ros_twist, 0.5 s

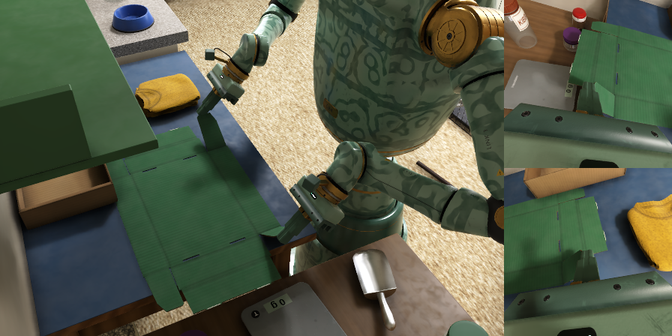R 383 -238 74, 71 -2 -70, -1 -100 2, 0. L 386 229 70, 73 1 -69, 1 -100 -1, 0. Base. Camera 726 806 879, -31 -66 -68, -90 43 -1

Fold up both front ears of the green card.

right_twist: {linear: {x: 0.001, y: 0.143, z: 0.044}, angular: {x: 0.00, y: 0.00, z: 0.00}}
right_gripper: {position: 0.000}
left_twist: {linear: {x: -0.001, y: -0.142, z: 0.054}, angular: {x: 0.00, y: 0.00, z: 0.00}}
left_gripper: {position: 0.000}
cmd_vel: {linear: {x: 0.000, y: 0.000}, angular: {z: 0.000}}
